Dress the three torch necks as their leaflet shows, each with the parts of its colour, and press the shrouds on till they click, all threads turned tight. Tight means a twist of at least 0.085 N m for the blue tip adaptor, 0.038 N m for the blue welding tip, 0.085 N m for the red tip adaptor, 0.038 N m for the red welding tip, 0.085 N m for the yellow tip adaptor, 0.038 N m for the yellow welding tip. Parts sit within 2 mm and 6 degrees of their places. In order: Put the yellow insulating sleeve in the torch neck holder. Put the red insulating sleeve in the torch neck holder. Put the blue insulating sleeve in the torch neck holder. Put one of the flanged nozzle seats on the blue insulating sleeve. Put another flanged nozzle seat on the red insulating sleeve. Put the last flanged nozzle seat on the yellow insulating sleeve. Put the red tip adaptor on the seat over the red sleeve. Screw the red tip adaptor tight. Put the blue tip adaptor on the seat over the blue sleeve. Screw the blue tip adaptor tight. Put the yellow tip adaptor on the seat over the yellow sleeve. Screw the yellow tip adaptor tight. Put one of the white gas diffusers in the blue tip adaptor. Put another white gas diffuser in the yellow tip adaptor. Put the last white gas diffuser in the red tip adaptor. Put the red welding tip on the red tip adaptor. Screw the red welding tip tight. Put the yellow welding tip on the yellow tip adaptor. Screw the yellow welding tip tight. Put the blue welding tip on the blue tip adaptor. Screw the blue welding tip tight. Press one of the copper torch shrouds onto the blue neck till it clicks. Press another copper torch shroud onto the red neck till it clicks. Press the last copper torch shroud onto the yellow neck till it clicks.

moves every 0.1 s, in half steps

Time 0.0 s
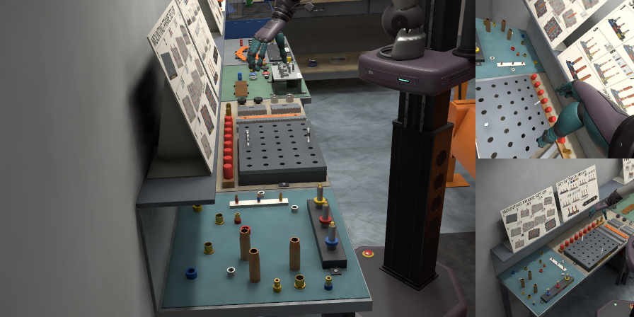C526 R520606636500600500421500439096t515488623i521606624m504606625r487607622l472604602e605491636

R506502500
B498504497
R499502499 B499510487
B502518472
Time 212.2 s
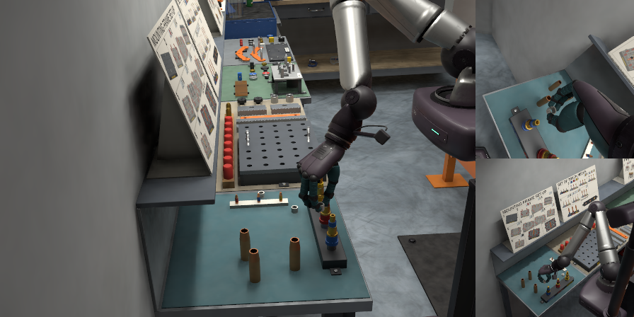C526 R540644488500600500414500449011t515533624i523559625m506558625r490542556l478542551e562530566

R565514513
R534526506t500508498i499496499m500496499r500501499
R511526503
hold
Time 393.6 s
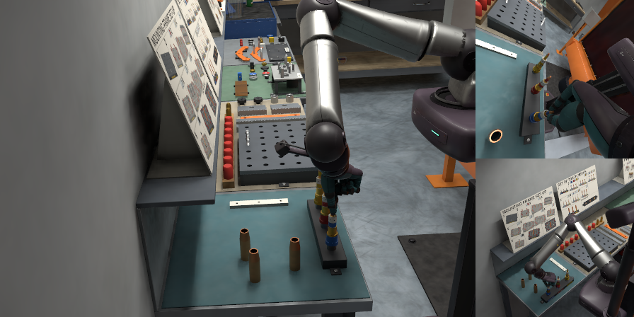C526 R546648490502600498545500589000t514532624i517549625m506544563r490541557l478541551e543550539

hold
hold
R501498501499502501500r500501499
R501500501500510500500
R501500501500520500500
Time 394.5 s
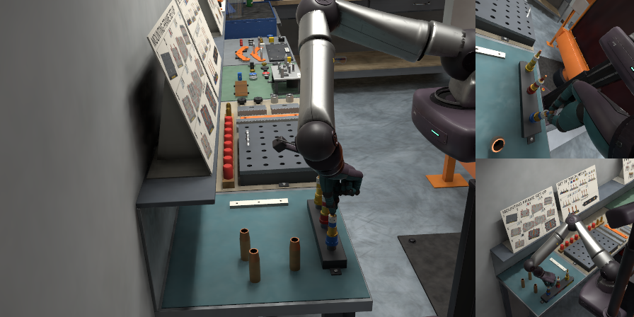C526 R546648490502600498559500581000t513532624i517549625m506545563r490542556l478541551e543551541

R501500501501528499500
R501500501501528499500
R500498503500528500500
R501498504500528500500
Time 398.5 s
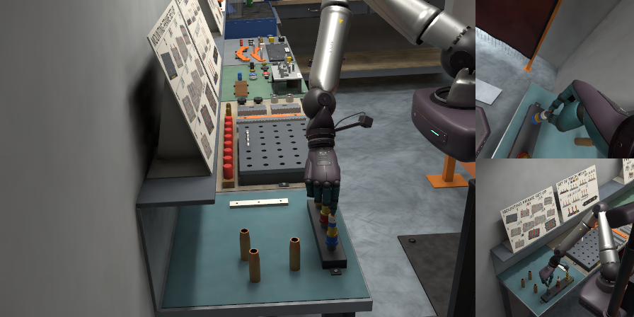C526 R544648488506600498489499401000t515533624i518550625m506545563r490543556l478542551e564534573

hold
hold
R503498500500500500500t506512497i501487495
Rt502504499i500496499
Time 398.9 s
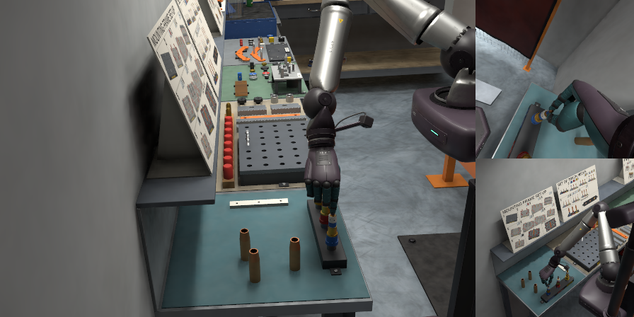C526 R544648488506600498489499401000t516532624i517551625m506545563r490543556l478542551e564533573

Rt500499500i500501500
Rt499497500i500503500
Rt500495499i500507500m500500501
R501500501t500489500i499517499m500499505r500500503l500500503
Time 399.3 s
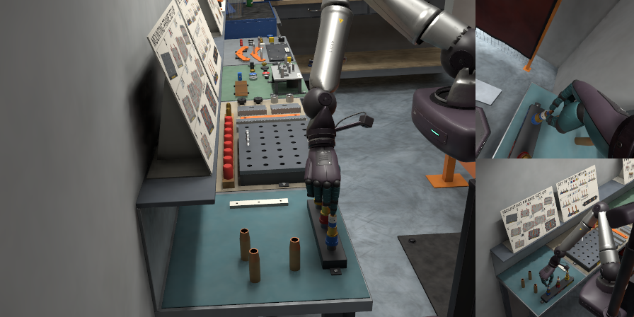C526 R544648488506600498489499401005t515529624i517554625m507545563r490543556l478542551e564533573

Rt500493500m500500505r500500504l501498505
Rt500499500i498510500m500497505r500496505l501497506
Ri499502500m500500506r500498505l500498503
Rt500504500m500500506r500500503l500500502
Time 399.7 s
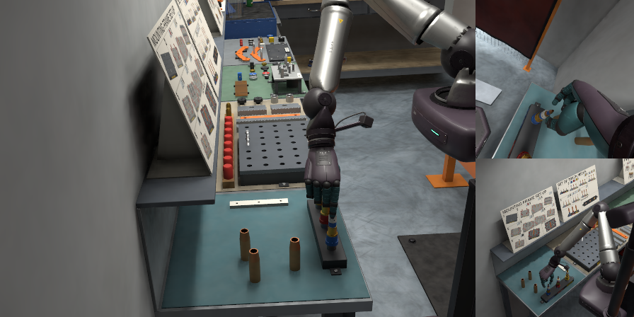C526 R544648488506600498489499401016t515525624i515568625m507543570r490540562l478540557e564533573

Ri500499500m500500502r500501503l500500502
Rm500500502r500500502l501499503
Rm500500502
Rr500499501
Rr500499501
hold
Rr500500501
R503498500499486501500
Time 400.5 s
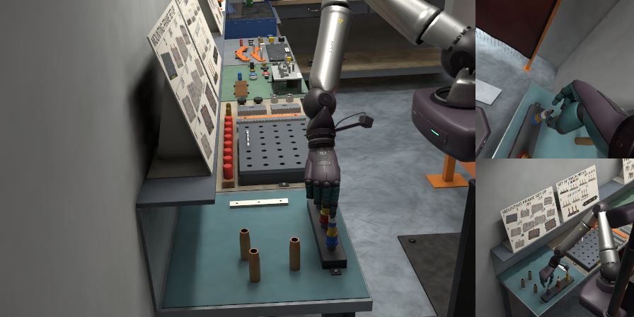C526 R544648488506600498489499401014t515526624i515568625m507543574r490540566l479539560e564533573

R503498503499466501500
R504498504499448501500
R506500506499438501500
R504500504499434501500
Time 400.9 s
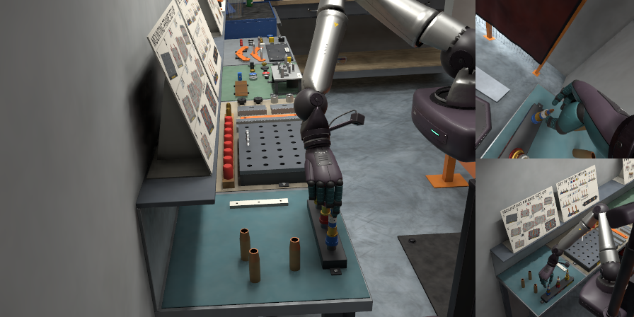C526 R544648488505600498513498401014t515526624i515568625m507543574r490540566l479539560e563539576

R503500506499432501500
R501498504497430500500
R501498504497428500500
R501498501496426501500
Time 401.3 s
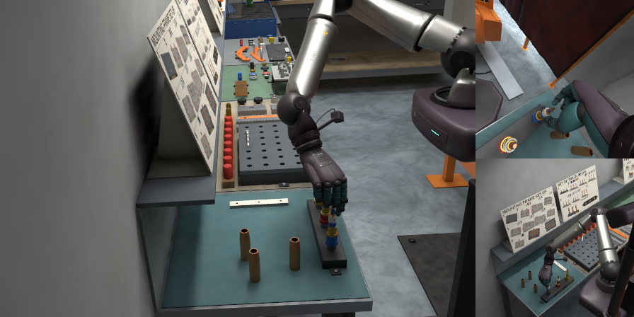C526 R545648489505600499551497414014t515526624i515568625m507543574r490540566l479539560e558546575

R503500500497422503500
R503500500497422503500
R503500503499420501500
R503498503499420501500
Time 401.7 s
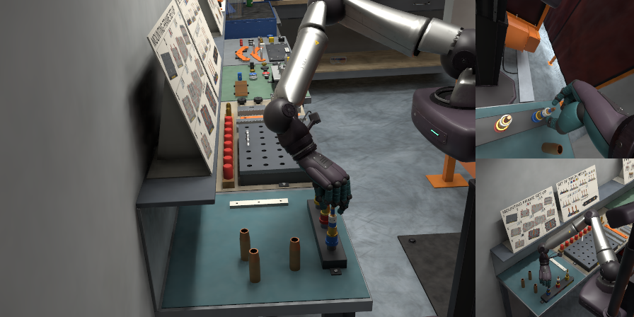C526 R545648489504600499580496440014t515526624i515568625m507543574r490540566l479539560e552552569

R503498500499420501500
R503498500499420501500
R503500500499420501500
R503500500497420503500
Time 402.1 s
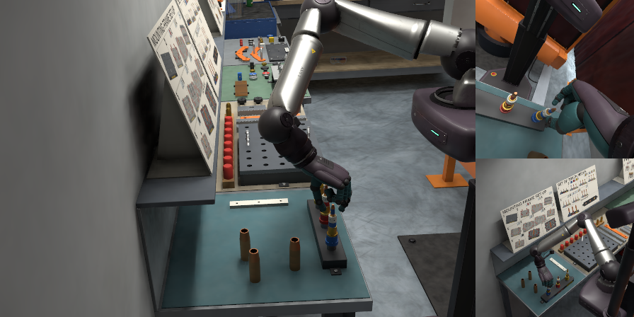C526 R545648489504600499599496489014t515526624i515568625m507543574r490540566l479539560e547554559

R503498500497422503500
R503498500497422503500
R504498502499420501500
R504498502499420501500
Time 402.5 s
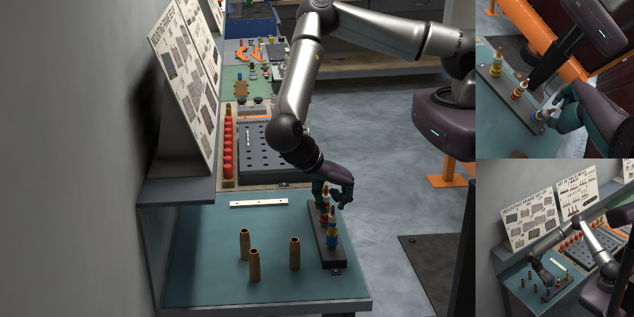C526 R545648489503600498594498534014t515526624i515568625m507543574r490540566l479539560e544554549

R503498503499420501500
R501498501497420503500
R501500501497420503500
R503500503497420503500
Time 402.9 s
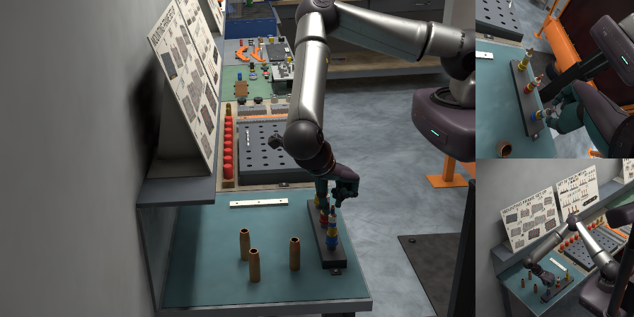C526 R545648489502600498569500573014t515526624i515568625m507543574r490540566l479539560e543552542

R503500503497422503500
R501498501497422503500
R501498501497420503500
R503498500499434501500
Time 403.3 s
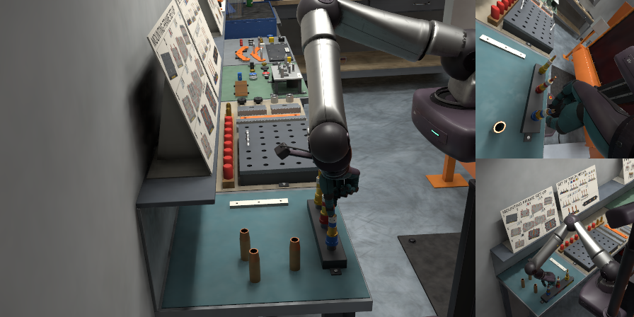C526 R545648489502600497529502596014t515526624i515568625m507543574r490540566l479539560e543549537

R504498502500458503500
hold
hold
hold
